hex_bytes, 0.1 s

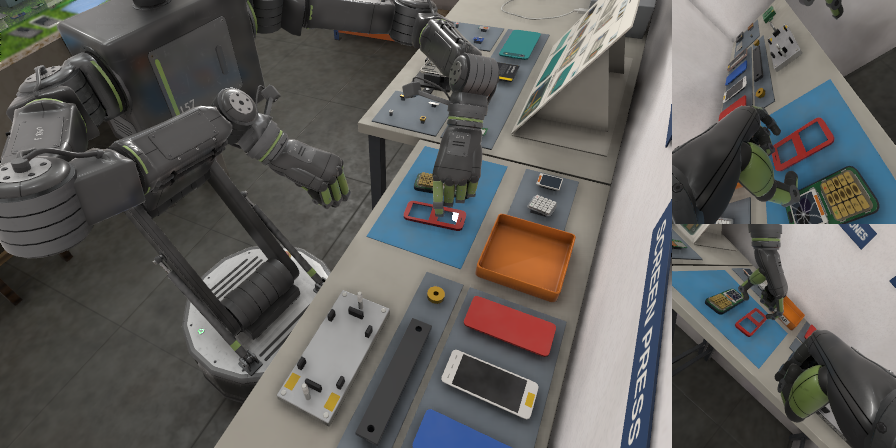R -58 562 576, 17 98 -4, 95 -17 -25, 0, tips 21 44 81, 17 48 124, 6 44 75, -10 40 66, -23 39 60. L 143 620 621, 1 100 -1, 34 1 94, 38, tips 15 -12 112, 14 -86 114, 6 -44 74, -10 -40 66, -21 -39 60. Base. Camera 655, -7 73 68, 100 9 0

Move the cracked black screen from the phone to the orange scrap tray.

800800800800800800FFF8008008008008008008008008008008008008008008007E28BD7FC800800800B4C8027F17FF7FC7CD7FF800800800800800800800800800800800800
